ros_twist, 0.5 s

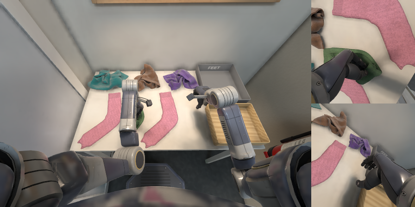R 466 -219 944, 1 0 -100, 100 1 1, 50, tips 15 14 125, 21 79 126, 4 79 125, -13 80 122, -27 82 110. L 415 123 838, -55 35 -76, -64 41 65, 2, tips 15 -35 126, 21 -52 126, 4 -51 127, -13 -47 121, -28 -49 109. Base. Head 0 58. Camera 102 -1 1509, 53 0 -85, 0 -100 0

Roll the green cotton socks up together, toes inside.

right_twist: {linear: {x: 0.000, y: 0.000, z: 0.000}, angular: {x: 0.00, y: 0.00, z: 0.00}}
right_gripper: {position: 0.050}
right_thumb: {thumb_x: 0.000, thumb_y: 0.000, thumb_z: 0.000}
right_index: {index_x: 0.000, index_y: 0.000, index_z: 0.000}
right_middle: {middle_x: 0.000, middle_y: 0.000, middle_z: 0.000}
right_ring: {ring_x: 0.000, ring_y: 0.000, ring_z: 0.000}
right_little: {little_x: 0.000, little_y: 0.000, little_z: 0.000}
left_twist: {linear: {x: 0.007, y: -0.005, z: -0.014}, angular: {x: 0.06, y: 0.08, z: 0.03}}
left_gripper: {position: 0.000}
left_thumb: {thumb_x: 0.000, thumb_y: 0.000, thumb_z: 0.000}
left_index: {index_x: 0.000, index_y: 0.000, index_z: 0.000}
left_middle: {middle_x: 0.000, middle_y: 0.000, middle_z: 0.000}
left_ring: {ring_x: 0.000, ring_y: 0.000, ring_z: 0.000}
left_little: {little_x: 0.000, little_y: 0.000, little_z: 0.000}
cmd_vel: {linear: {x: 0.000, y: 0.000}, angular: {z: 0.000}}
head: {pan: 0.00, tilt: 0.00}
